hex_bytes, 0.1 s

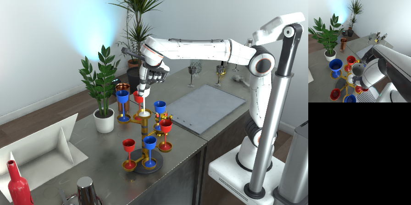R -41 679 1219, -23 97 6, 28 1 96, 32, tips 22 29 177, 22 100 178, 9 64 89, -14 61 79, -31 60 72. Base. Camera 1115, 0 53 85, 100 0 0

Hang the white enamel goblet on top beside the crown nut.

7F780580D800800800E11800800800800800800800800800800800800800800800800800800
